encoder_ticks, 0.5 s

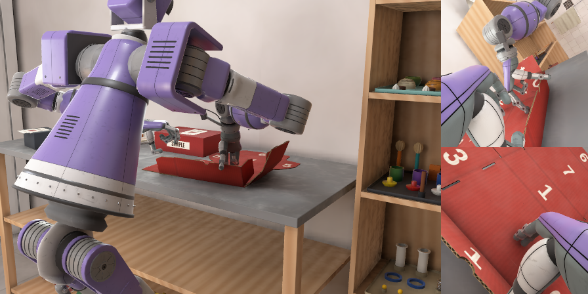R joints 90 30 -82 104 58 -83 52, 439 -36 41, -38 -15 -91, 85 34 -41, 96, tips 14 -19 120, 24 106 124, 6 105 125, -10 40 66. L joints 22 77 -27 127 129 -19 -74, 372 145 101, 24 -47 -85, -40 75 -53, 29, tips 16 -16 107, 16 -78 107, 6 -44 75, -10 -40 66. Torso joints 439. Base. Camera -741 -844 433, 80 56 -21, 58 -82 1
3076,2387,1115,3234,2711,1105,2635,96,14,-19,120,24,106,124,6,105,125,-10,40,66,2297,2925,1739,3493,3514,1835,1208,29,16,-16,107,16,-78,107,6,-44,75,-10,-40,66,439,0,0,2048

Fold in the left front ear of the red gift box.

3062,2385,1106,3215,2698,1124,2628,95,16,17,128,23,106,124,6,119,123,-10,41,66,2402,2819,1640,3405,3396,1811,1272,29,17,-17,106,16,-77,107,6,-44,75,-10,-40,66,438,0,0,2048
